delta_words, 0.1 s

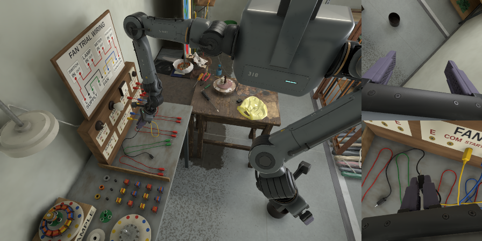R -277 904 747, -55 83 -11, -26 -4 96, 12. L 322 653 205, 52 85 2, 39 -22 -89, 94. Camera 1040, -3 76 65, 100 4 0

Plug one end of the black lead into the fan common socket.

R left 25 down 10 away 20 tipnear 1 cw 17 tipleft 5 close 12 L right 0 tipaway 0
